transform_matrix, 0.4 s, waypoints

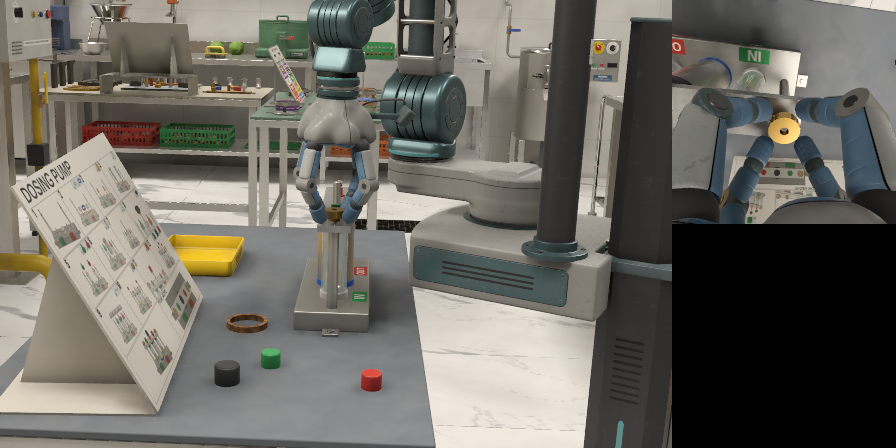R 234 266 179, 1 0 -100, 17 99 1, 37, tips 0 -28 157, 28 0 157, 0 28 158, -28 0 157. Base. Camera -407 1343 463, 49 -84 -24, -86 -51 3
matrix: -0.986 0.167 0.007 0.234 0.167 0.986 0.004 0.266 -0.006 0.005 -1.000 0.179; gripper: 0.037; thumb: 0.000 -0.028 0.157; index: 0.028 0.000 0.157; middle: 0.000 0.028 0.158; ring: -0.028 0.000 0.157
base: 0.000 0.000 0.000

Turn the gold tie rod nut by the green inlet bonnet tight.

matrix: -0.741 -0.671 0.007 0.234 -0.671 0.741 0.008 0.266 -0.011 0.001 -1.000 0.179; middle: 0.000 0.028 0.157
